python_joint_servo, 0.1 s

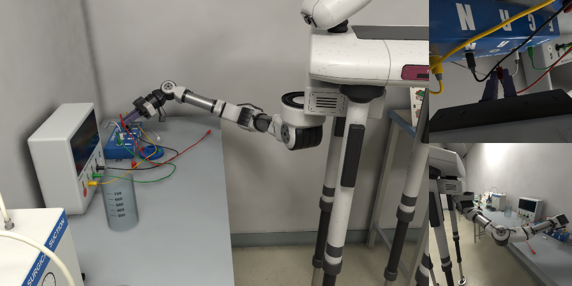R joints 60 72 -63 67 112 -61 127, 931 -188 102, 65 65 -40, -71 71 0, 11. Torso joints 571. Base. Camera 254 1060 688, 21 -87 -45, -97 -23 -2
arm.servo_j([1.056, 1.260, -1.092, 1.165, 1.953, -1.068, 2.210])
arm.gripper.move(0.011)
torso.move(0.571)
base.move(0.000, 0.000, 0.000)

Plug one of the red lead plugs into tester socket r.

arm.servo_j([1.055, 1.257, -1.091, 1.162, 1.952, -1.068, 2.206])
arm.gripper.move(0.000)
